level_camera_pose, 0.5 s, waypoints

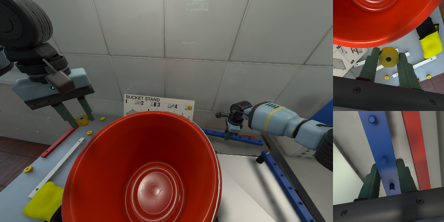R 364 548 421, 0 100 0, 27 0 96, 28. L -229 210 217, 0 100 0, -80 0 -60, 31. Base. Head 0 40. Camera 616, 0 64 77, 100 0 0
R591637355500600500527500596028 L443552304500600500420500440031 B500500500 E500500

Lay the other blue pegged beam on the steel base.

R589620349500600500558500581018 L443553304500600500420500440021
